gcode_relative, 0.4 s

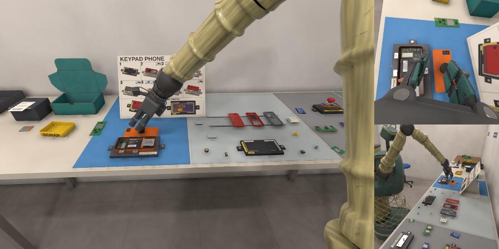R 760 -20 85, 34 50 -80, 84 -55 1, 46. Base. Camera 135 -26 469, 79 -24 -56, -29 -96 0

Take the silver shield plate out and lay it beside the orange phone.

G91 G1 X-48.7 Y-7.5 Z-3.2 A-0.4 B0.7 C14.1 S46.0
